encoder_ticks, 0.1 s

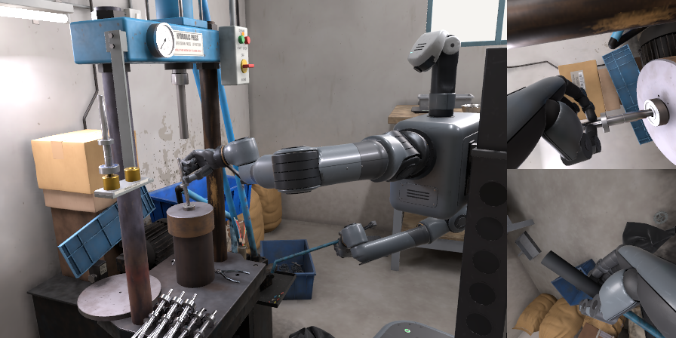R joints -4 11 -54 90 -49 -91 -90, 431 -154 513, 79 -61 0, -12 -16 -98, 18, tips 17 30 124, 25 63 124, 6 64 125, -14 64 121. L joints 40 90 -51 115 9 -56 32, 646 430 853, 43 77 -47, -90 40 -17, 0, tips 17 -34 108, 24 -53 110, 6 -45 63, -14 -43 56. Torso joints 403. Base. Camera -315 1150 1168, 66 -71 -24, -74 -67 -4
2006,2172,1429,3073,1485,1008,1024,18,17,30,124,25,63,124,6,64,125,-14,64,121,2500,3075,1470,3359,2146,1407,2407,0,17,-34,108,24,-53,110,6,-45,63,-14,-43,56,403,0,0,2048

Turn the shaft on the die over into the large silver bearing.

2006,2172,1429,3073,1485,1008,1024,18,17,30,123,25,64,125,6,64,124,-14,64,121,2496,3075,1470,3359,2141,1408,2411,0,20,-44,104,23,-43,103,6,-45,63,-13,-42,57,403,0,0,2048
